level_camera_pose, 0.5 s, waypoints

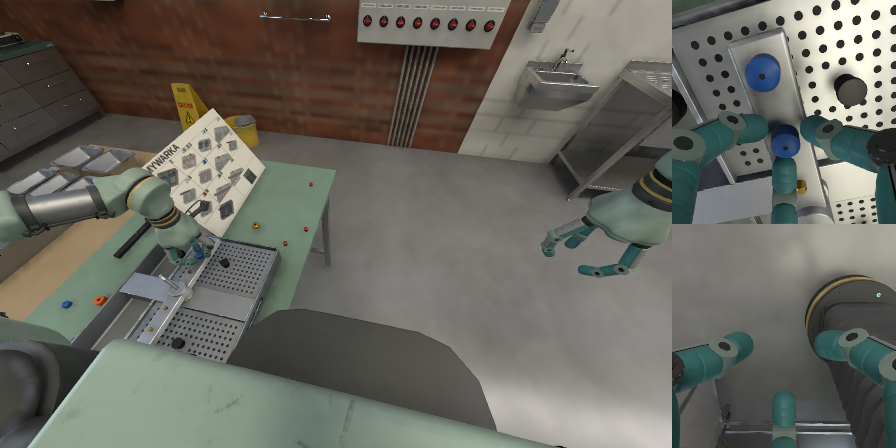R 451 371 227, 0 100 0, -66 0 -75, 48, tips 0 -32 147, 28 16 147, -28 16 147. L -390 547 334, 0 100 -1, 100 0 5, 27, tips 0 21 146, 19 -10 147, -19 -10 147. Base. Camera 660, 0 78 63, 100 0 0
R613593307500600500434500425048t500500500i500500500m500500500 L402637333500600499600500505027t500500500i500500500m500500500 B500500500

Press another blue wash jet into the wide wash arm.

Rm499499500 L403633333500600499600500505015t500494500i494503500m506503500
